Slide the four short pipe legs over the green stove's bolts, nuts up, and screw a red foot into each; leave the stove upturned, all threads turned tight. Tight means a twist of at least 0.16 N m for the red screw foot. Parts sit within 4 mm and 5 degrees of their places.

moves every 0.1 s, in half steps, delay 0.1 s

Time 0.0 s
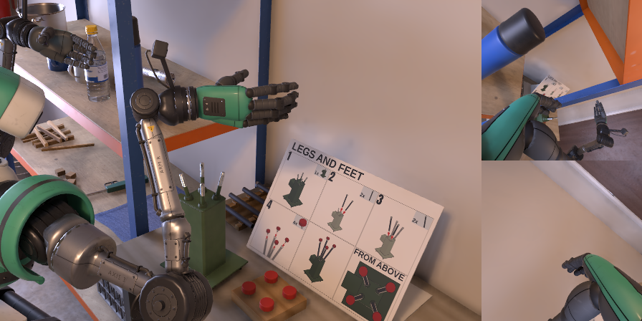C529 R513587489569497572572499431096t515488623i521606624m504606625r487607622l472604602e475657422 L401594563545492411414468460096t515512623i521394624m504394625r487393622l472396602e331672595

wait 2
Li501500500r500511501l500502501
Li502500500m501500500r500542494l502524507
Lm502500500r502563467l506554496
Lr503549448l507560468
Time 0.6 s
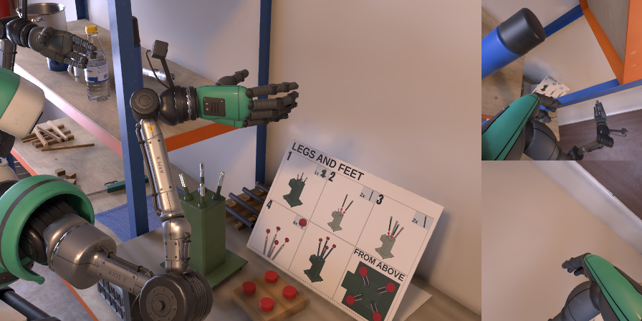C529 R513587489569497572572499431096t515488623i521606624m504606625r487607622l472604602e475657422 L401594563545492411414468460096t515512623i523395624m505394625r488440612l475426609e331672595

Li501500500l504536455
Ll501509466
Ll500499488
Lr500499495l501500495
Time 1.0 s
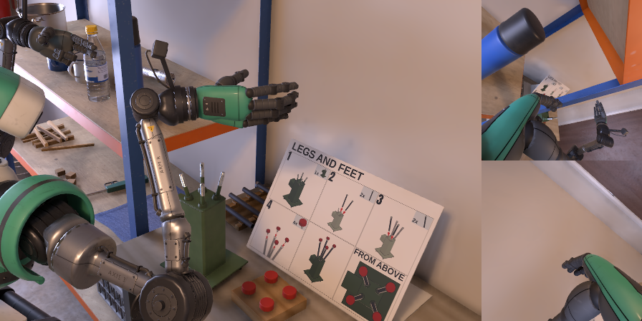C529 R513587489569497572572499431096t515488623i521606624m504606625r487607622l472604602e475657422 L401594563545492411414468460096t515512623i524395624m506394625r490461570l478461563e331672595

Ll501499497
Ri501500500r500489501l500498501 Ll500499497
Ri502500500m501500500r500458494l502476507
Rm502500500r502437467l506446496
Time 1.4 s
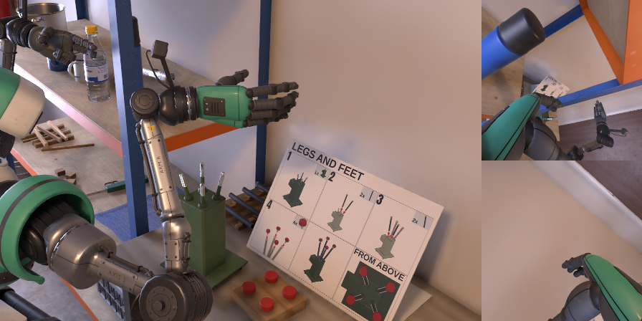C529 R513587489569497572572499431096t515488623i522605624m504606625r487588622l472596606e475657422 L401594563545492411414468460096t515512623i524395624m506394625r490460566l479461560e331672595

Rm502500500r503451448l507440468
Ri501500500l505464455
Rl501491466
Rl500501485
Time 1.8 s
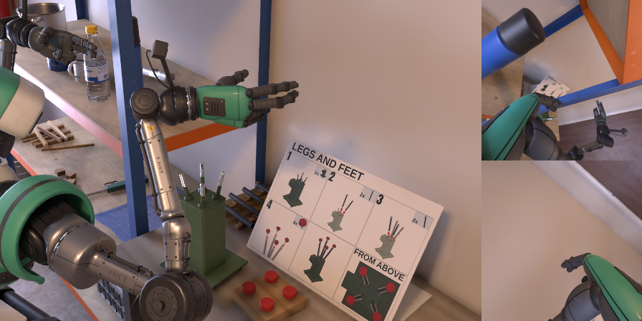C529 R513587489569497572572499431096t515488623i524605624m506606625r490539571l479538565e475657422 L401594563545492411414468460096t515512623i524395624m506394625r490460566l478461560e331672595

Rr500501495
Rl500500497 L499498497
L495490491494504498500
L489476480486508497500e497496501
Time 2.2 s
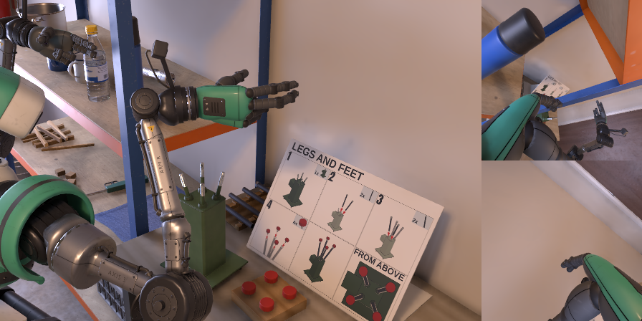C529 R513588489569497572572499431096t515488623i524605624m506606625r490540566l478539560e475657422 L401593562544491411414468461096t515512623i524395624m506394625r490460566l478461560e331672595

L479460468475514497500e492492503
L468444457465522495500e490490504
R498498499 L456432450454530497500e492490503
L444420445444536499500e490488504
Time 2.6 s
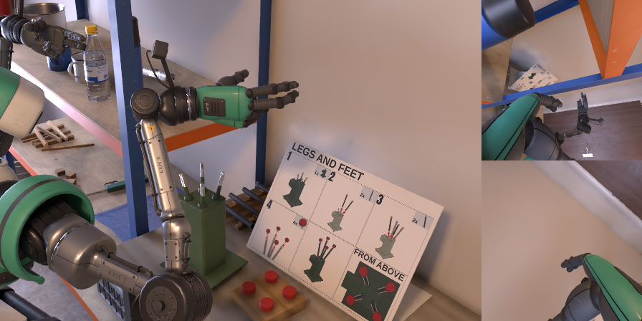C529 R513588489569497572572499431096t515488623i524605624m506606625r490540566l478539559e475657422 L396584556533473410409465477096t515512623i524395624m506394625r490460566l478461560e330670595

L432410444434544504500e488486504
L421404449427554509500e487486506
L416400457420562517500e485484505
L417402471415570528500e485482505
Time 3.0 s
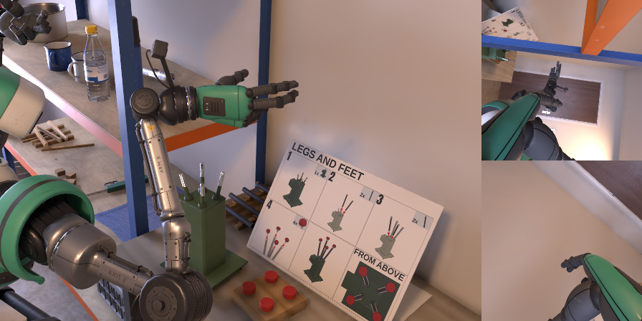C529 R513588489569497572572499431096t515488623i524605624m506606625r490540566l478539559e475656422 L378562545506430429414461532096t515512623i524395624m506394625r490460566l478461560e326666597

L424406486412576536500e484482502
L435414502411582544500e484482502
L451424515410586552500e486482503
L471438523411590559500e486482503
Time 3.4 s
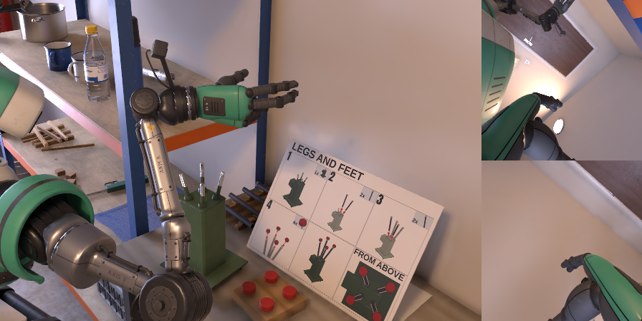C529 R513587489569497572572499431096t515488623i524605624m506606625r490540566l478539559e475656422 L365543546507402480459479589096t515512623i524395624m506394625r490460566l478461560e322662597

L494454526414590563500e486482503
L516472526416588563500
L530490523420582565500
L542506519424576566500
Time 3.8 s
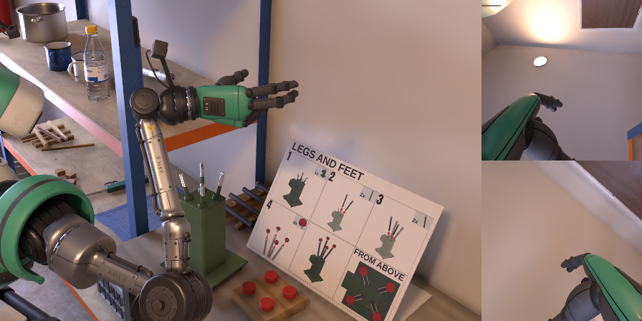C529 R513587489569497572572499431096t515488623i524605624m506606625r490540566l478539559e475656422 L368537553551416519516531594096t515512623i524395624m506394625r490460566l478461560e319658598

L548522511429568564500
L549532502433560559500e491488501
L545538496440550553500e496490500
L541540495449540546500
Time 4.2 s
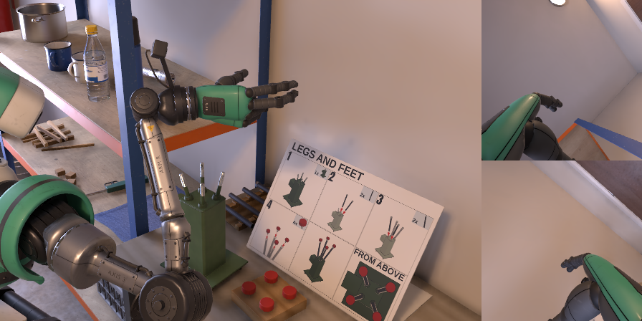C529 R513587489569497572572499431096t515488623i524605624m506606625r490540566l478539559e475656422 L378543554585451520528573562096t515512623i524395624m506394625r490460566l478461560e316655598

L533538494458532539500
L525534493468524532500
L516526493477516525500
L509516495486508514500
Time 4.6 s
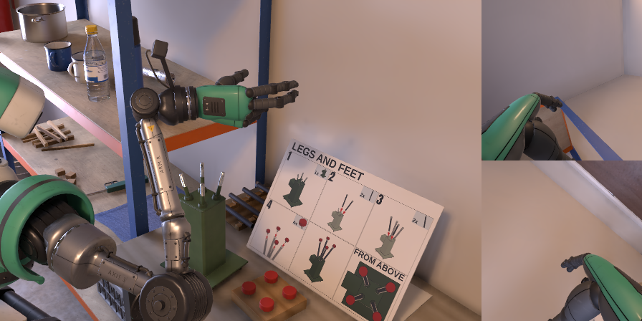C529 R513587489569497572572499431096t515488623i524605624m506606625r490540566l478539559e475656422 L386552552598481510515593532096t515512623i524395624m506394625r490460566l478461560e315653598

hold
hold
hold
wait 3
L500498500
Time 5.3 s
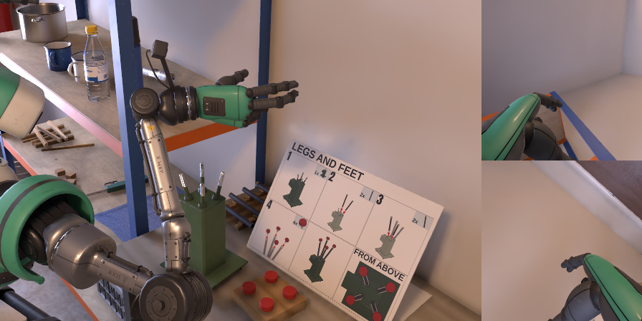C529 R513587489569497572572499431096t515488623i524605624m506606625r490540566l478539559e475656422 L386553552598483509514595530096t515512623i524395624m506394625r490460566l478461560e315653598

hold
L498498499
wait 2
R497492497 L497492497
R497474492501500498500e502486505 L495476491e499478493
R495456491503500499500e501470509 L494458489503500499500e497462486
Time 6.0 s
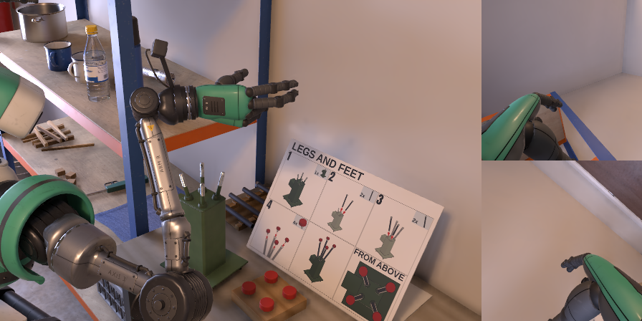C529 R513587489569497572572499431096t515488623i524605624m506606625r490540566l478539559e475656422 L386552552598483509514595530096t515512623i524395624m506394625r490460566l478461560e315653598

R495444491e501458509 L493446491503500499500e495456481
R499454497e501464513 L498454499e494464483
R505468504e505480526 L505466509497500501500e492474482
R508488512497500501500e511506543 L511486515e496490488
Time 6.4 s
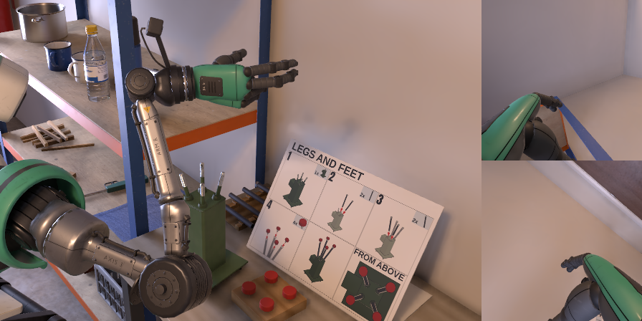C529 R512576487569496572572499431096t515488623i524605624m506606625r490540566l478539559e476648425 L385542551598483509514594530096t515512623i524395624m506394625r490460566l478461560e314643594

R506500511e511516541 L509500510e500502494
Re508512523 L504506506499500502500e503504499
R500500500 L500498500
hold
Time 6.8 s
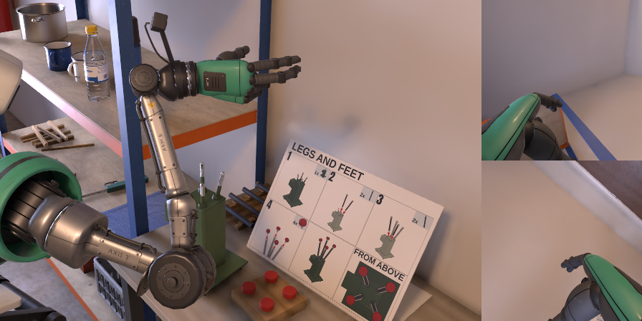C529 R513576489569497572572499431096t515488623i524605624m506606625r490540566l478539559e477650431 L386542553598484509513595530096t515512623i524395624m506394625r490460566l478461560e314644593

hold
B500499500
B500494499
B499485497
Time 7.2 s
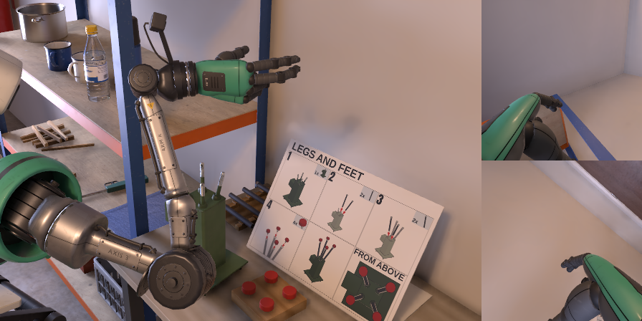C529 R513576489569497572572499431096t515488623i524605624m506606625r490540566l478539559e478651430 L386542552598483509513595530096t515512623i524395624m506394625r490460566l478461560e315643593

B499474494
B499464492
B499455491
B498449489
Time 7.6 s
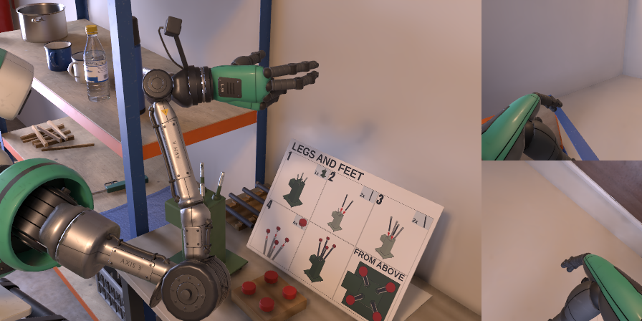C529 R522576479571497571571499429096t515488623i524605624m506606625r490540566l478539559e484650423 L396542545598483507514595530096t515512623i524395624m506394625r490460566l478461560e323643588

B498443488
B498440487
B498437487
B497437486
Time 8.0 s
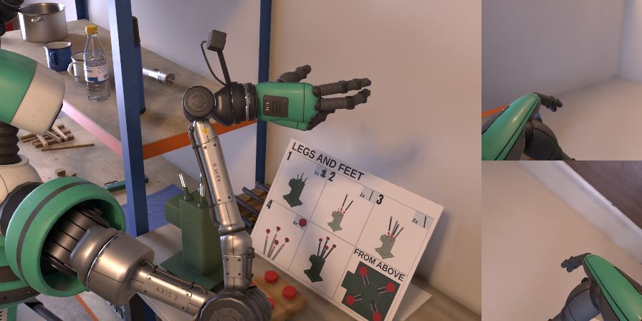C529 R543576456573497568568499427096t515488623i524605624m506606625r490540566l478539559e505651400 L420542527599483503515595529096t515512623i524395624m506394625r490460566l478461560e350643572

B497438487
B498443488
B499448489
B499455491
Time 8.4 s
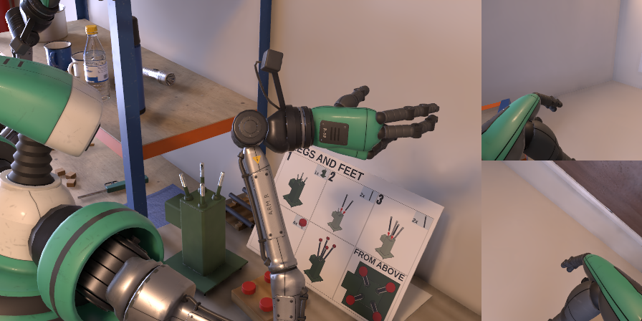C529 R559576437575497566566499425096t515488623i524605624m506606625r490540566l478539559e517651385 L439541511599484500516594529096t515512623i524395624m506394625r490460566l478461560e367643561

B499463492
B499472494
B499482496
hold
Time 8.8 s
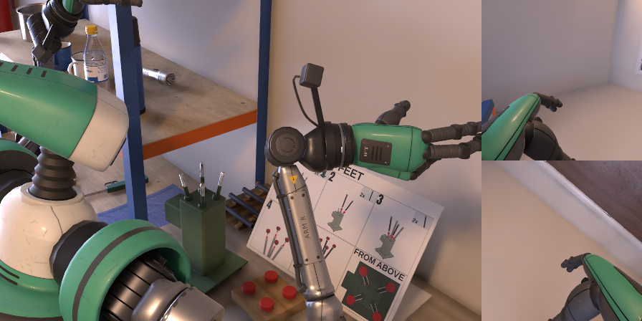C529 R571576424577497564564499423096t515488623i524605624m506606625r490540566l478539559e529651371 L451541501599484498516595528096t515512623i524395624m506394625r490460566l478461560e383643550

hold
hold
hold
hold
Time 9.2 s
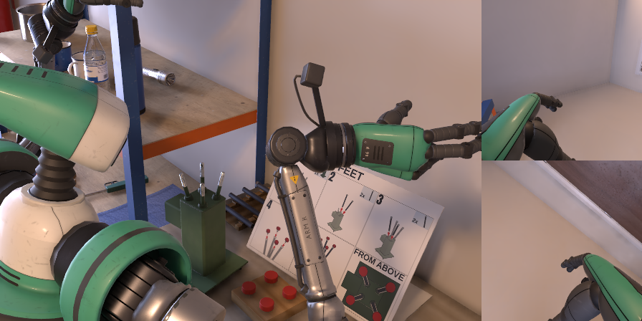C529 R570576425577497564564499423096t515488623i524605624m506606625r490540566l478539559e529651370 L450542501599483498517595528096t515512623i524395624m506394625r490460566l478461560e384643549

hold
hold
hold
hold
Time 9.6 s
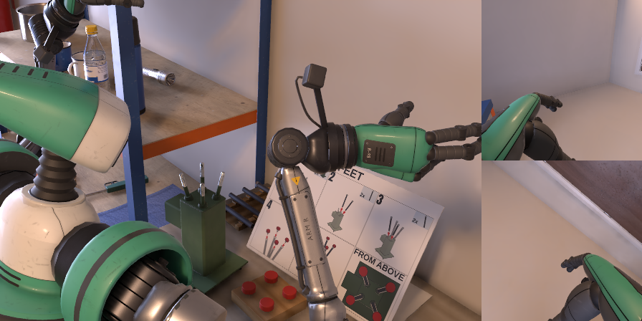C529 R570576424577497564564499423096t515488623i524605624m506606625r490540566l478539559e529651370 L451542501599483498516595528096t515512623i524395624m506394625r490460566l478461560e384643549

hold
R500498500 L502500501
R499496508497496497500 L512500507
R496490520493492495500 L528502516
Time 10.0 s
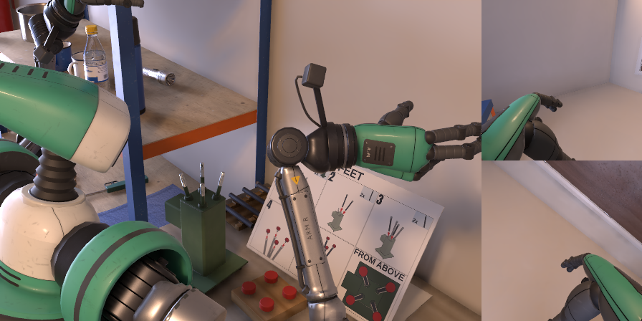C529 R570576425576496565565498424096t515488623i524605624m506606625r490540566l478539559e529650370 L452542501599483498516595528096t515512623i524395624m506394625r490460566l478461560e384644549

R493486538489484491500 L555506531
R490480552484478485500t500503501i500494501m500497500 L575512543t500497501i500506501m500503500
R485480565481472482500t500508501i500489501m500492500 L587522552t500492501i500511501m500508500
R480480570480470481500t500512501i500486500m500488500 L588532555t500488501i500514500m500512500
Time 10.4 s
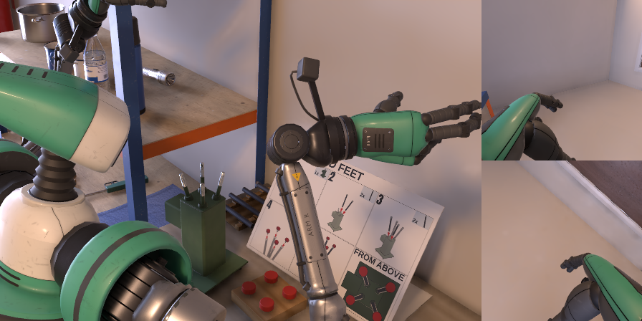C529 R568573435566497575574485434094t515491624i524598625m506603625r490540566l478539559e529649370 L465544509599484498516594528094t515509624i524402625m506398625r490460566l478461560e389646549

R475484572478468480500t500512500i500488500m500488500 L585544556496496500500t500488500i500512500m500512500
R473490573479468478500t500511500i500488500m500488500 L579552556489490500500t500489500i500512500m500512500
R470496574480470479500t500512500i500487500m500488500e500494496 L574562551481484499500t500488500i500513500m500512500
R468498573481470477500t500514500i500494500m500488500e498490495 L568568551477480499500t500486500i500512500m500512500
